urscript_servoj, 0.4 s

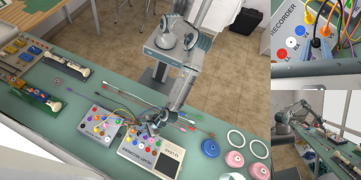R joints -39 62 -27 77 -13 34 83, 709 152 90, 37 -39 -84, -71 -70 1, 22. Torso joints 565. Base. Camera 951 208 958, -46 -22 -86, -49 87 5
servoj([-0.6813, 1.0777, -0.4775, 1.3519, -0.2267, 0.6018, 1.4457])
rq_move(204)
set_torso([0.565])
set_base([0.000, 0.000, 0.0000])

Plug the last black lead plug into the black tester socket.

servoj([-0.6592, 0.8601, -0.4246, 1.5220, -0.2436, 0.5885, 1.2924])
set_base([0.000, 0.000, 0.0005])
